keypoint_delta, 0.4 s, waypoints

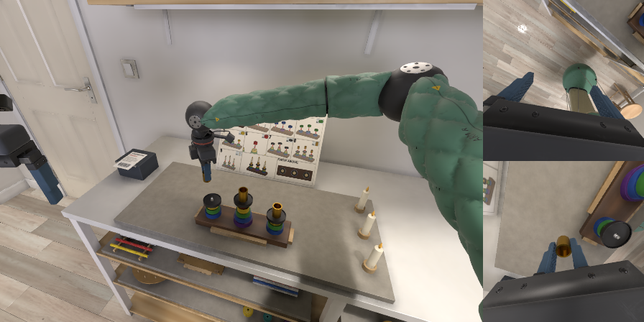R -117 461 615, 0 100 0, 38 0 -93, 26. L -373 259 282, 0 100 0, 100 0 4, 110. Camera 585, 0 55 83, 100 0 0

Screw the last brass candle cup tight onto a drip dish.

R519472429507500472497500526 L501500500498501500498499500
